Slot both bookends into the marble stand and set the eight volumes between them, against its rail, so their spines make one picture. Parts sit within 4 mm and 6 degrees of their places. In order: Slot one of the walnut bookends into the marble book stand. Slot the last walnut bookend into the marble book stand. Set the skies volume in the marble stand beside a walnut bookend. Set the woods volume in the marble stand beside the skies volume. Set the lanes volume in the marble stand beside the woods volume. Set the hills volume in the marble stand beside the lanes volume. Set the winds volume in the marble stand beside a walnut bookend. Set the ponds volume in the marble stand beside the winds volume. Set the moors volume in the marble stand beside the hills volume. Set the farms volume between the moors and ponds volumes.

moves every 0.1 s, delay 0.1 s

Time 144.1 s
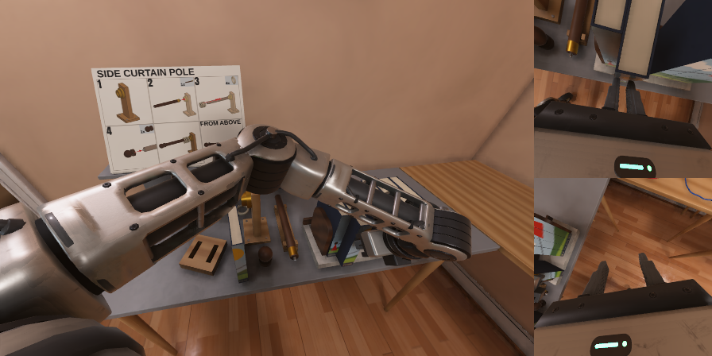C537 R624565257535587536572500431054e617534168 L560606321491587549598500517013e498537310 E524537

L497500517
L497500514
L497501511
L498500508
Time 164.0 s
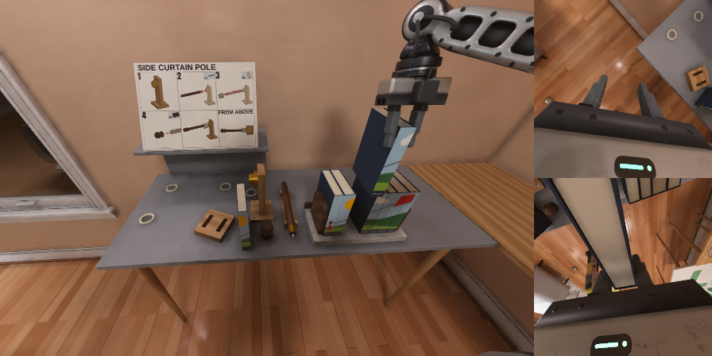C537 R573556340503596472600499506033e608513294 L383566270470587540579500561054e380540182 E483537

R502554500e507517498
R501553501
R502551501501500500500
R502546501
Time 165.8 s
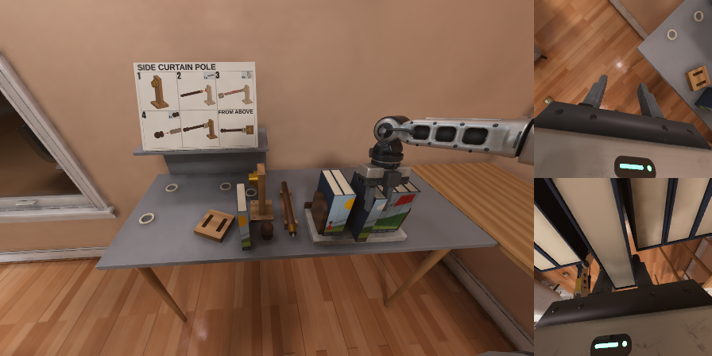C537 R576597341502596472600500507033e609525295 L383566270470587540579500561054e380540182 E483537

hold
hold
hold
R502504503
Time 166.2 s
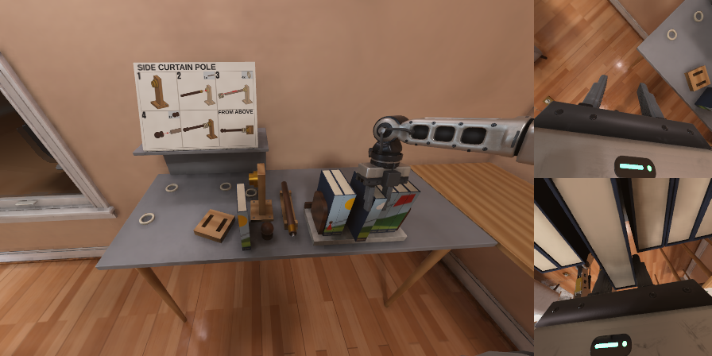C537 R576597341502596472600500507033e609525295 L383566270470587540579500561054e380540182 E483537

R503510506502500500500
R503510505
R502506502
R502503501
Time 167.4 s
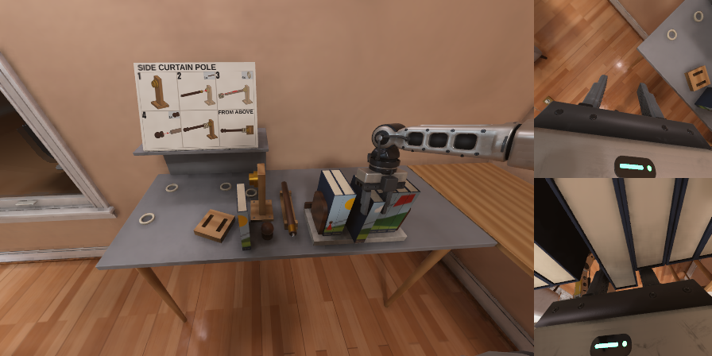C537 R577602343502596473600500507045e608527297 L383566270470587540579500561054e380540182 E483537

R500500499503500500500
R500500498506500500500
R501501495511500500500
R501501494515500501500
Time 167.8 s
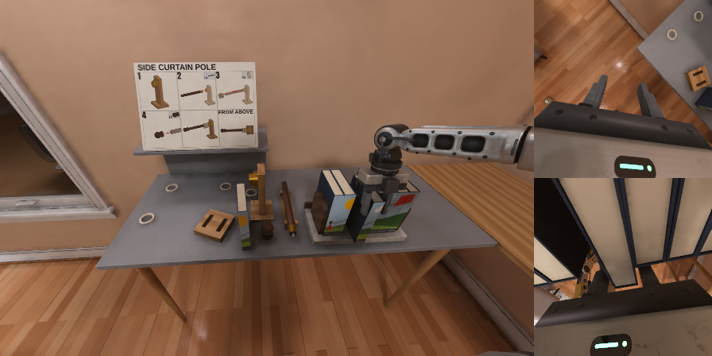C537 R578602342502598481600500507045e612527292 L383566270470587540579500561054e380540182 E483537

R501501493517500501500
R501501493517500501500
R500502495517500501500
R500504497518500501500
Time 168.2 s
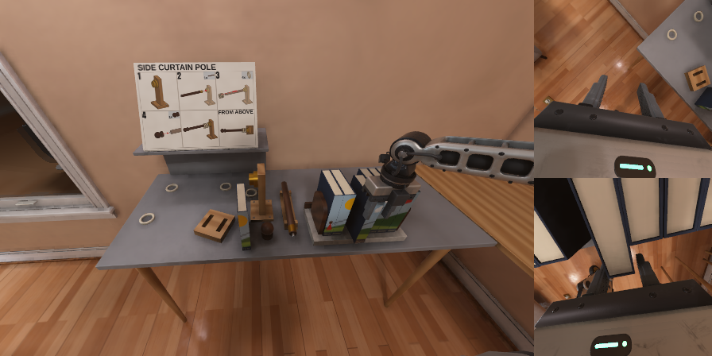C537 R578603339500600506600500507045e620532280 L383566270470587540579499561054e380540182 E483537

R500505499518500501500
R500506499517500502500
R500506499517500502500
R500505499517500501500
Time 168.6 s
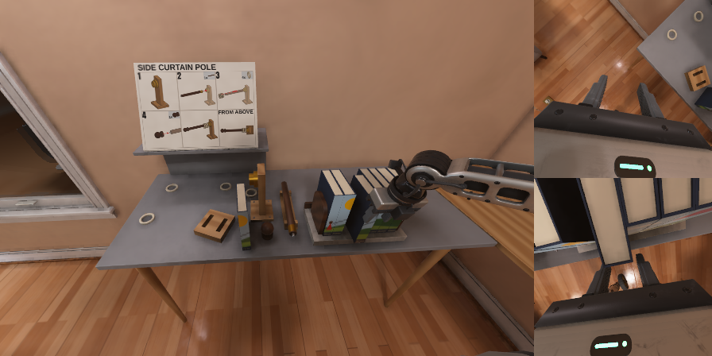C537 R578605339498595532600500507045e625536268 L383566270470587540579500561054e380540182 E483537

R500504499516500501500
R500504499513500501500
R500503499508500501500
hold
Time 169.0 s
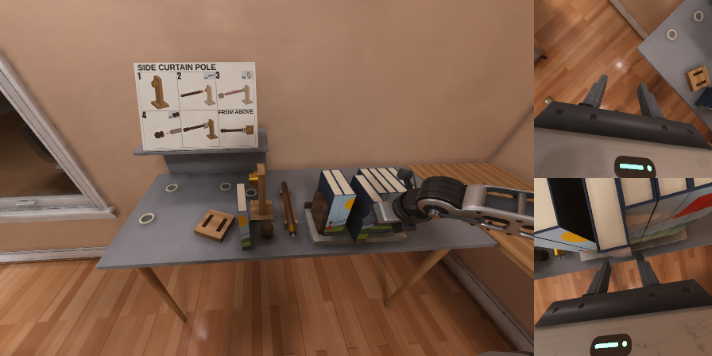C537 R578607338496587549600500507045e627538260 L383566270470587540579500561054e380540182 E483537

hold
hold
R500500500500500499468
hold
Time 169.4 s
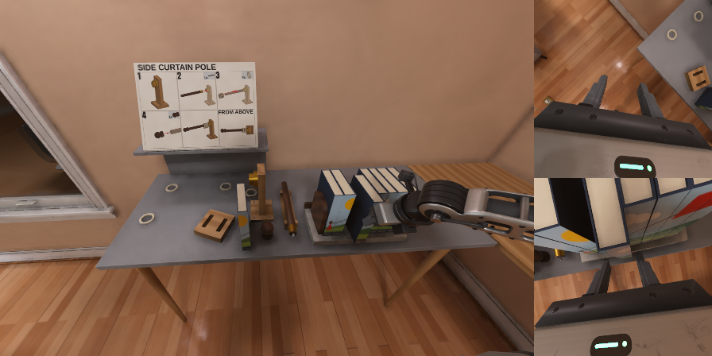C537 R578607338497587550600500507014e627538260 L383566270470587540579500561054e380540182 E483537

R500500499500500500500
hold
R500500503
R499500510
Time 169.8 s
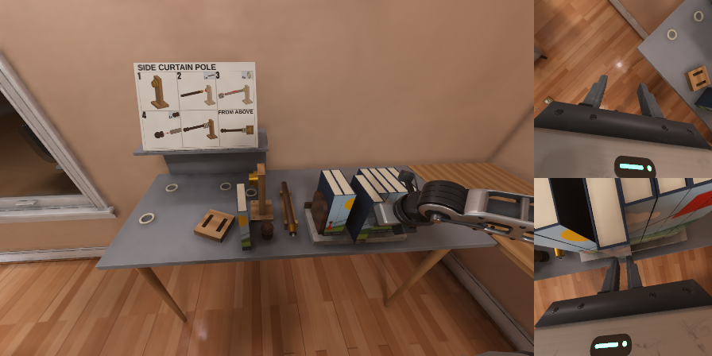C537 R578607339497587550600500507013e627538261 L383566270470587540579500561054e380540182 E483537

R499500515
R499500516
R499500516
R499499514
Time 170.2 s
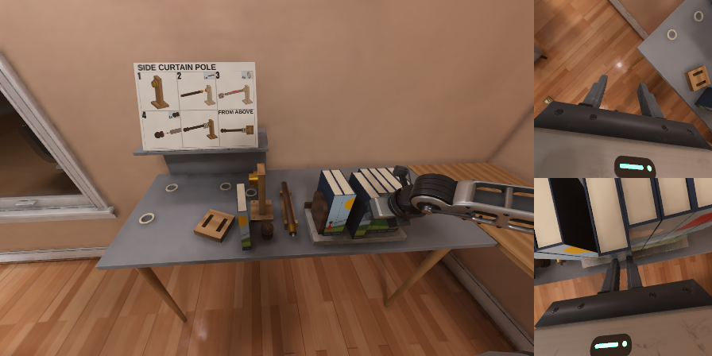C537 R577607345497587550600500507013e625537267 L383566270470587540579500561054e380540182 E483537

R499499512
R499500510
R500500507
R500500504
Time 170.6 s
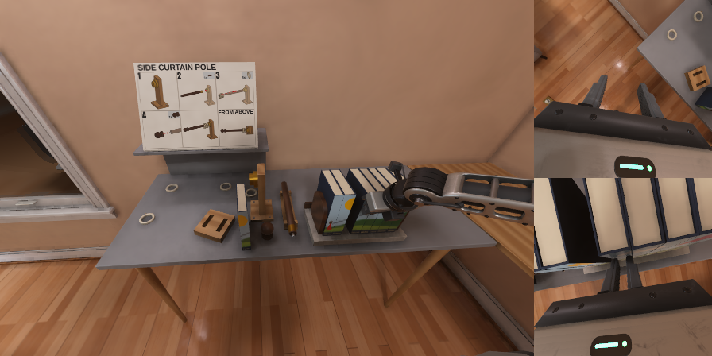C537 R577607348497587549600500507013e624536270 L383566270470587540579499561054e380540182 E483537

hold
hold
hold
R497494493501500500535
R492487485
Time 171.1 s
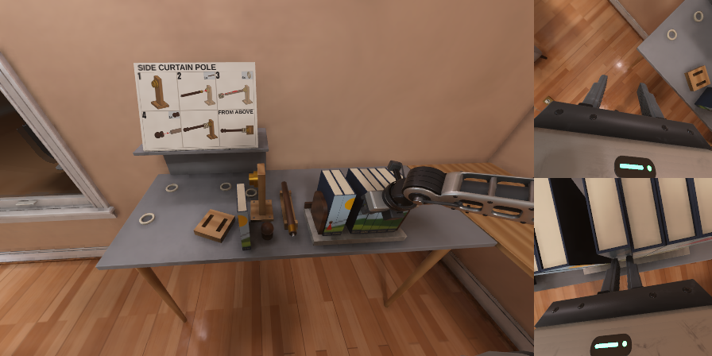C537 R576606348497587550600500507025e624536269 L383566270470587540579500561054e380540182 E483537

R480478486500499500500
R467473491
R457474494500498500500
R452481494
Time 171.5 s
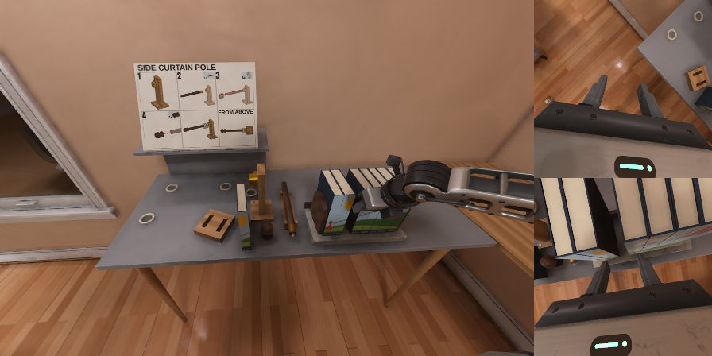C537 R564596343496587550600500509048e623534273 L383566270470587540579500561054e380540182 E483537

R450490494500499500500
R448497494500498500500
R448499494
R448500494
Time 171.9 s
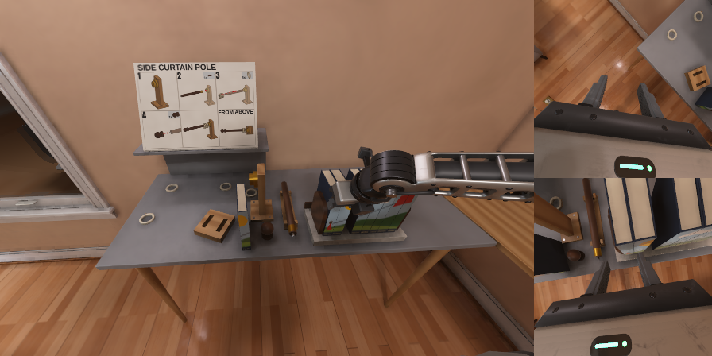C537 R542593340495586550599500511048e612529292 L383566270470587540579500561054e380540182 E483537

R448500494500499500500
R448500494500498500500
R448500494500498501500e451493535
R448500494500498501500
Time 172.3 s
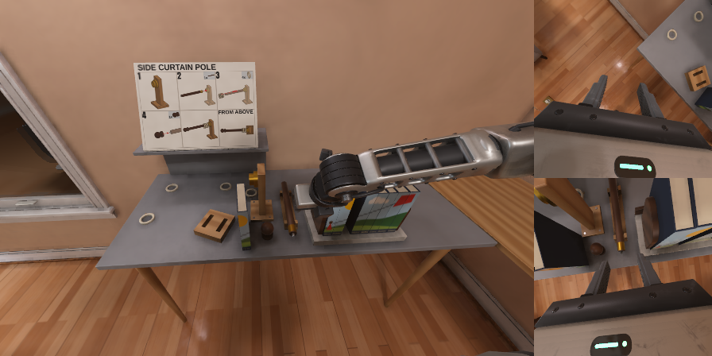C537 R523593338494586550599499513048e593526309 L383566270470587540579500561054e380539182 E483537

R448500494500498500500
R448500493500498500500
R448500494
R450500494500499500500e450501512
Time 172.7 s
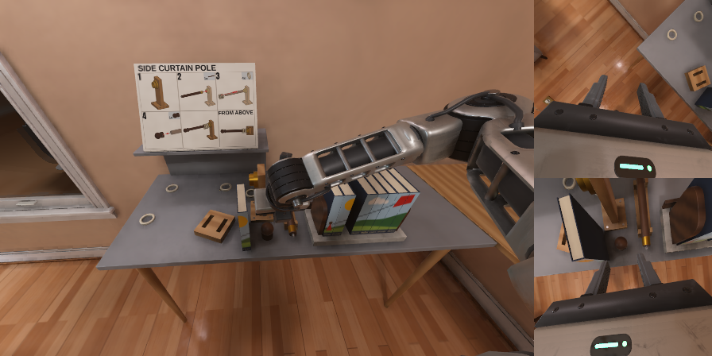C537 R500593335493586550599500515048e570527319 L383566270470587540579500561054e380540182 E483537

R459500495500498500500e459499507
R469499496e469499503
R484499498
R495500500
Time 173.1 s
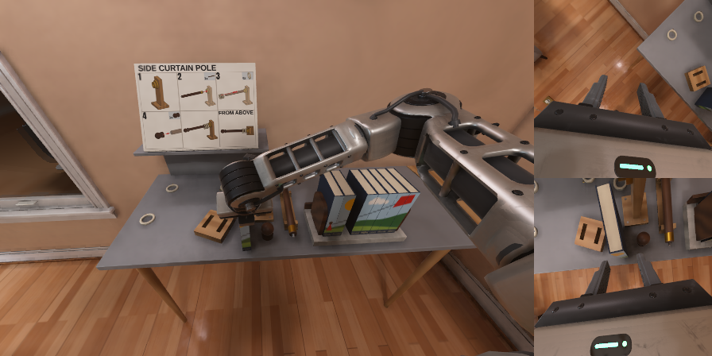C537 R484593333492586550599499517048e556527321 L383566270470587540579500561054e380540182 E483537

R500499501501500501500
hold
hold
hold
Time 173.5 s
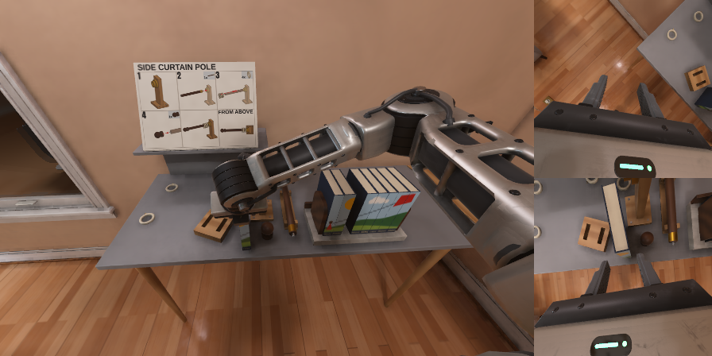C537 R484593333492586550599500516048e557526321 L383565270470587540579500561054e380540182 E483537

hold
hold
R501501500
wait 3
R499512507
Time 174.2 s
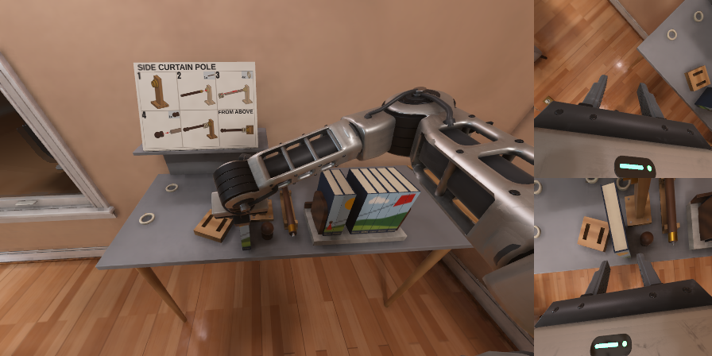C537 R484593333492586550599500516048e557527321 L383565270470587540579500561054e380540182 E483537

R498524515
R497531518499499500500
R497531518
R497529516
